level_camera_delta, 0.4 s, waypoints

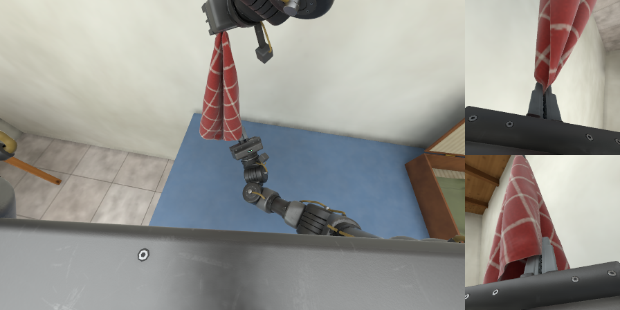R 17 521 431, -35 -67 66, 89 0 46, 2. L -31 221 470, -40 57 72, -87 1 -49, 2. Base. Head 3 60. Camera 854, 0 87 50, 100 0 0

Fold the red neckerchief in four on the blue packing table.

R502499500499500500501 L500500500500502500498 B501500500
